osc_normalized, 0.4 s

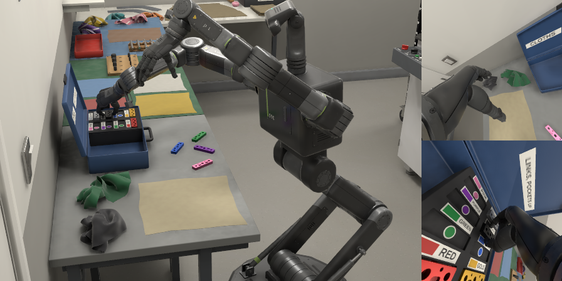R 529 -567 926, -16 -51 -85, 95 -30 0, 16, tips 14 25 125, 16 68 125, 6 45 63, -10 43 56, -22 42 50. L 499 -74 1227, 0 0 -100, -100 0 0, 96, tips 15 12 123, 21 -106 124, 4 -106 125, -13 -107 122, -28 -104 102. Base. Camera 1084 1467 1808, -40 -80 -44, -89 45 -1

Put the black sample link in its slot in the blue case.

[0.001, 0.012, 0.041, 0.000, 0.000, 0.000, 0.63, -0.001, 0.006, 0.000, 0.000, 0.000, 0.000, 0.000, 0.000, 0.000, 0.000, 0.000, 0.000, 0.000, 0.000, 0.000, 0.000, 0.000, 0.000, 0.000, 0.000, 0.000, -1.00, 0.000, 0.000, 0.000, 0.000, 0.000, 0.000, 0.000, 0.000, 0.000, 0.000, 0.000, 0.000, 0.000, 0.000, 0.000, 0.000, 0.000, 0.000]
